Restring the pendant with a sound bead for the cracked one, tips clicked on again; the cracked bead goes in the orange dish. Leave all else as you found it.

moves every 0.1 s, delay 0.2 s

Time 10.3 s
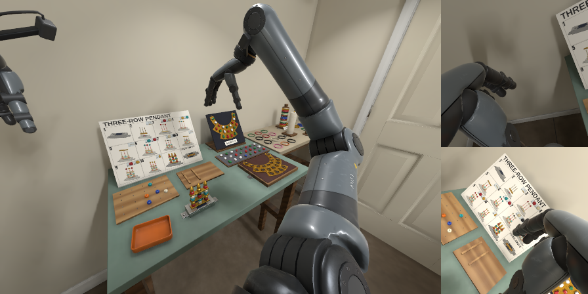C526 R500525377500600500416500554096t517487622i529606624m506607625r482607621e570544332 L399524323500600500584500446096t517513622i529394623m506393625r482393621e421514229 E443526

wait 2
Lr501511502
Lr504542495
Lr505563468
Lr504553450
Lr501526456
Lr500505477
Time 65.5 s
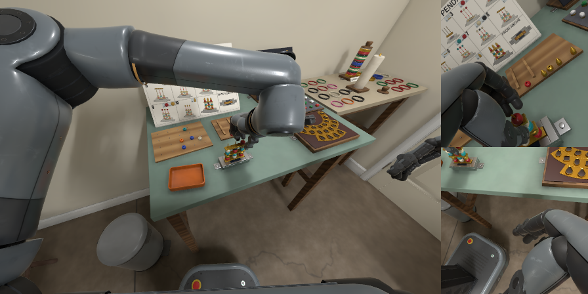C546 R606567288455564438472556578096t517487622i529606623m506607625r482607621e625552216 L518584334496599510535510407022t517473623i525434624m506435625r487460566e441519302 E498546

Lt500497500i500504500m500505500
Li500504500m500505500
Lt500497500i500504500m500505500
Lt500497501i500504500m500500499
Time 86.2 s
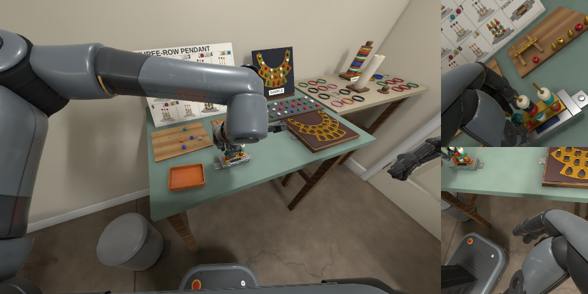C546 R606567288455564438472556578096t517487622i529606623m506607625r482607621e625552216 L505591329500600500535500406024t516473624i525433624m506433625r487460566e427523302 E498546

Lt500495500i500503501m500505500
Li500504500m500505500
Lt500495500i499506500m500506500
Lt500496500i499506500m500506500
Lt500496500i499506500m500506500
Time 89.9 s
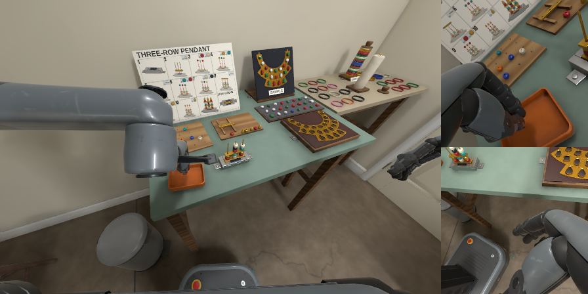C546 R606567288455564438472556578096t517487622i529606623m506607625r482607621e625552216 L472593313500600500519500402000t517459623i524448625m506449624r487460564e390525277 E498546

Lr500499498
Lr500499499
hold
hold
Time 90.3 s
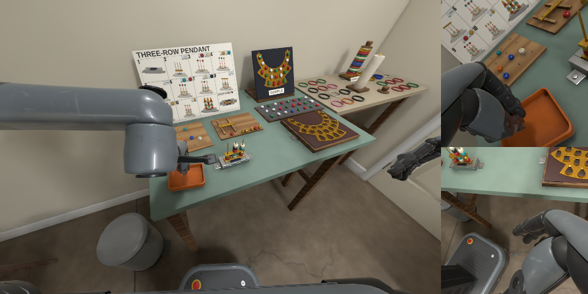C546 R606567288455564438472556578096t517487622i529606623m506607625r482607621e625552216 L472593313500600500519500402000t517459623i524448625m506449624r487459561e390525278 E498546

L498500509500495500500
L497499518500490500500t501500500i500499500m500497500r500500501
L496499522500487500500t500508500i501490501m500490500r500501504
L496499523500486500500t500513500i501488500m500486500r500501505
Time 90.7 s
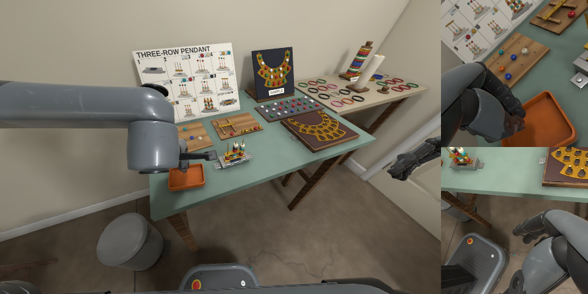C546 R606567288455564438472556578096t517487622i529606623m506607625r482607621e625552216 L472593317500600500526500403000t517459623i524448625m506449624r487459561e392526280 E498546

L496500523500486500500t500513500i501488499m500487500r500500505
L496499524500486500500i501493499
L495499524501486500500r500500501
L495499524501486500500
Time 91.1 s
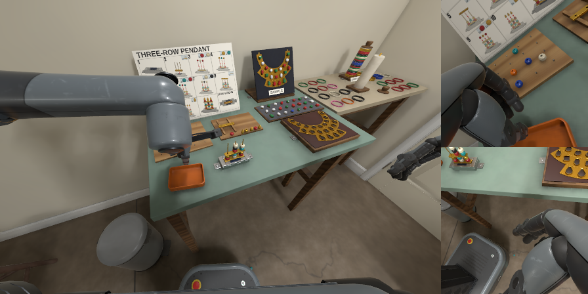C546 R606567288455564438472556578096t517487622i529606623m506607625r482607621e625552216 L470593327500600499546499411021t517472623i525435624m506434624r487459567e396527285 E498546

L496499523500487500500
L496499524500486500500
L495499524500486500500
L495499524500486500500
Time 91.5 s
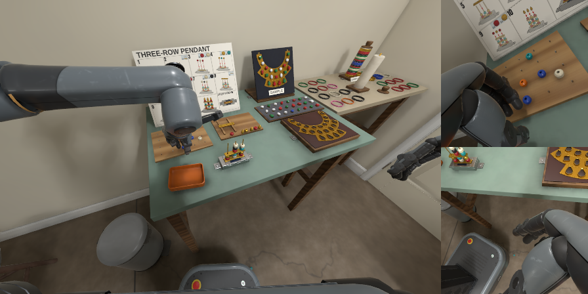C546 R606567288455564438472556578096t517487622i529606623m506607625r482607621e625552216 L468592337500600500563499423024t517473623i525434624m506433624r487460567e401528290 E498546

L495499523501486500500
L496499523501486500500
L496499524500487500500
L496500524500487500500
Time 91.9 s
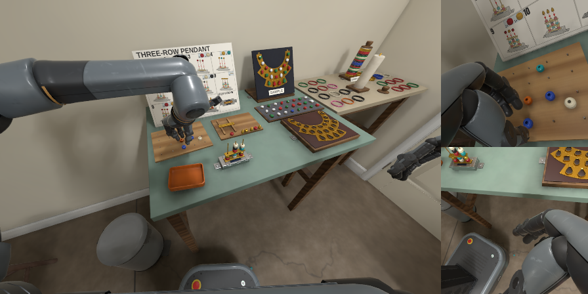C546 R606567288455564438472556578096t517487622i529606623m506607625r482607621e625552216 L466592348500600500578500438024t517473623i525434624m506433624r487460567e406529294 E498546

L495500524501486500500
L495499523501486500500
L495499523500486500500
L495499524500486500500
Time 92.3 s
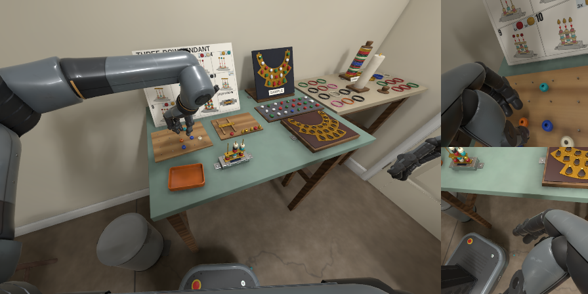C546 R606567288455564438472556578096t517487622i529606623m506607625r482607621e625552216 L464592358500600500589499455024t517473623i525434624m506433624r487460567e412531299 E498546

L495499524500486501500e522498509
L496500523501487500500e522494507
L497502520501489500500e520499507
L497505516501491500500
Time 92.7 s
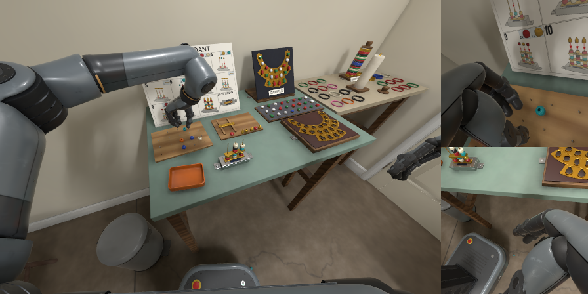C546 R606567288455564438472556578096t517487622i529606623m506607625r482607621e625552216 L462592368500600499597500475024t517473623i525434624m506433624r487460567e421531303 E498546

L498505509501494500500
L499502503
hold
hold
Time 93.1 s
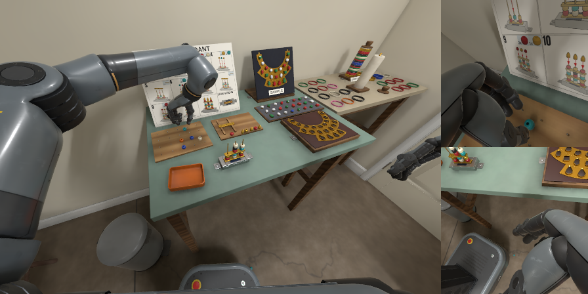C546 R606567288455564438472556578096t517487622i529606623m506607625r482607621e625552215 L461593373500600500599500484024t517473623i525434624m506433624r487460567e426533305 E498546

L500505500500506500500t500498500i500501500m500502500
L500510501500510500500t500497500m500501500
L499514501500508500500t500498500
L500514500t500498500
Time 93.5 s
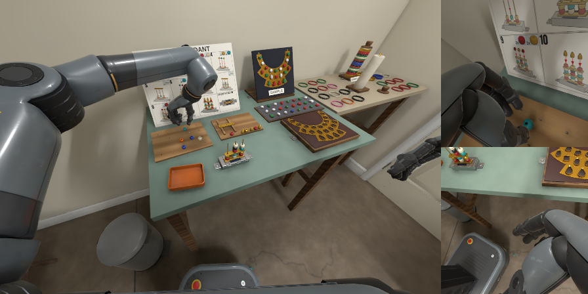C546 R606567288455564438472556578096t517487622i529606623m506607625r482607621e625552216 L461595373500600500597500477021t517472623i525434624m506434624r487460567e424533304 E498546

L500513500500501500500t500494499i500502500m500502500r500500497
L500511500t500499500i500499500m500500501r500499500
L500507500t500502500i500500501r500500501
Li500499500
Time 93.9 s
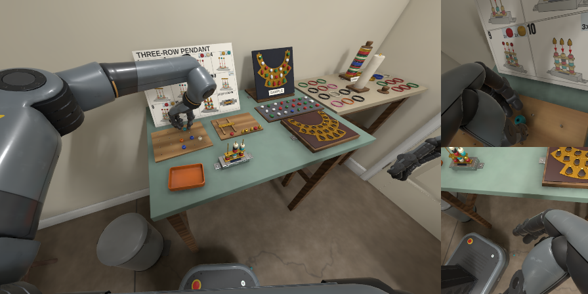C546 R606567288455564438472556578096t517487622i529606623m506607625r482607621e625552216 L461601373500600500596500473017t517468623i525435624m506435625r487459565e424535305 E498546

hold
hold
L500501500
L500502500
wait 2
Lt500496500i500504500m500506499
hold
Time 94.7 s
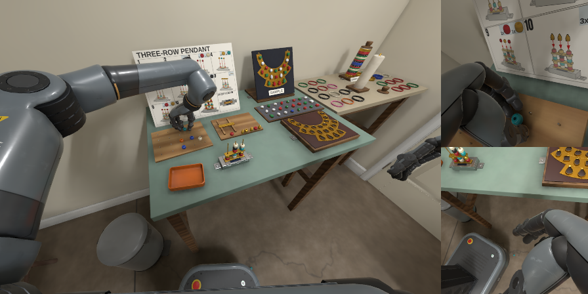C546 R606567288455564438472556578096t517487622i529606623m506607625r482607621e625552216 L461602373500600500596500474021t517472623i525434624m506435625r487460567e424536305 E498546

Lm500505500
Lt500496500i500504500m500504500
Lt500496500i500504500m500504500
Lt500496500i500504500m500505500
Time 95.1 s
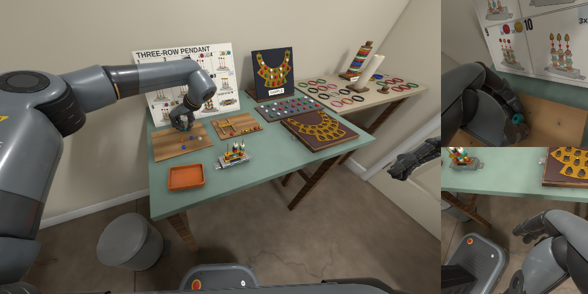C546 R606567288455564438472556578096t517487622i529606623m506607625r482607621e625552216 L461602373500600500596500473013t517469623i525439624m506441624r487460567e424536305 E498546

Lt500495500i500504500m500505500
Lt500499500i500505500m500499500
Lt500496499i500501500m500501499r500500499
Lt501494498i500501499r500500497
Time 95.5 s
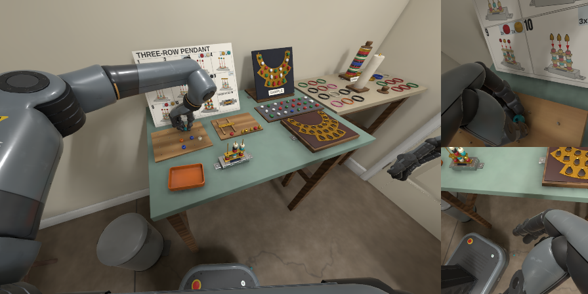C546 R606567288455564438472556578096t517487622i529606623m506607625r482607621e625552216 L461602373500600500596500473008t517468624i524442625m506444625r487460567e424536305 E498546

Lt501492498i500502499m500504499
Lr500500497
Lr500500497
hold
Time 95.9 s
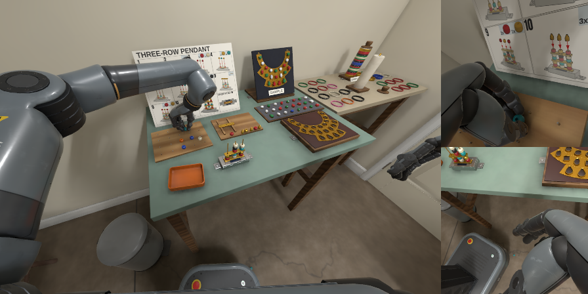C546 R606567288455564438472556578096t517487622i529606623m506607625r482607621e625552216 L461602373500600500596500473007t517467624i524442625m506444625r487460564e424536305 E498546

hold
L499498500i500503499r500499498
L499493500
L500484500
